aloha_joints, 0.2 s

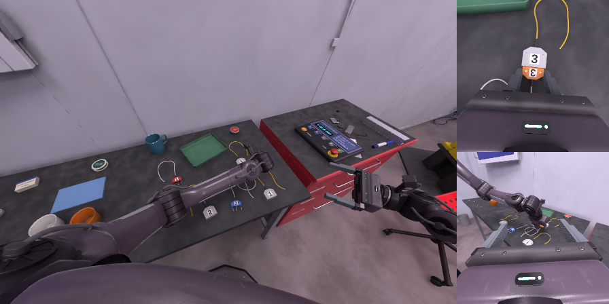R joints 9 85 -37 101 -2 61 -127, 463 -257 212, 25 97 -7, 96 -24 12, 110. L joints 39 4 -58 69 5 -88 -96, 609 30 17, 45 34 -82, 61 -79 1, 44. Torso joints 780. Camera 133 13 640, 66 14 -74, 21 -98 0
[0.688, 0.064, -1.017, 1.205, 0.079, -1.541, -1.667, 0.40, 0.160, 1.475, -0.644, 1.754, -0.038, 1.071, -2.215, 1.00, 0.780]

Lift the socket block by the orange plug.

[0.693, 0.070, -1.004, 1.240, 0.068, -1.571, -1.675, 0.31, 0.130, 1.490, -0.647, 1.734, 0.005, 1.102, -2.205, 1.00, 0.780]
